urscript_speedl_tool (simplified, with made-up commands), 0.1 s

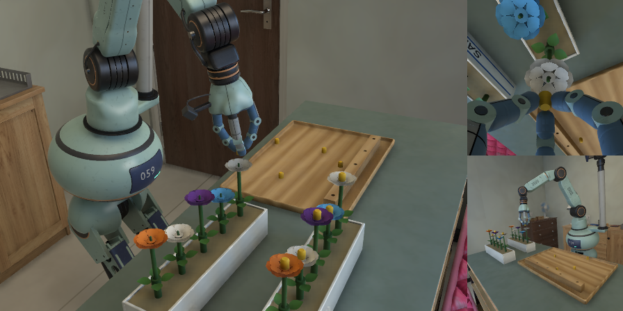R 0 462 922, 18 98 5, -1 -5 100, 11, tips 0 -15 147, 13 8 147, -9 6 144. Base. Camera 699, -2 46 89, 100 3 0

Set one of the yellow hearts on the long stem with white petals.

speedl(in_tool([0.001, -0.002, 0.004, 0.00, 0.00, 0.00]), a=5)
rq_move(255)
set_thumb([0.000, 0.000, 0.000])
set_index([0.000, 0.000, 0.000])
set_middle([0.000, 0.000, 0.000])
set_base([0.000, 0.000, 0.00])
